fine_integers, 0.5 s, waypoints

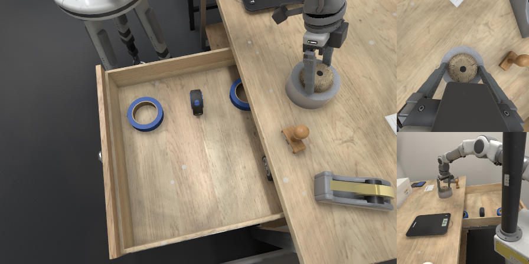R 49 765 226, 2 37 -93, 100 -4 0, 80. Camera 462 718 716, -28 -21 -94, -55 84 -3
4880,76451,22596,-20555,-19781,-3975,8000

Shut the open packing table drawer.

5486,75851,26934,-20550,-19787,-3970,8000
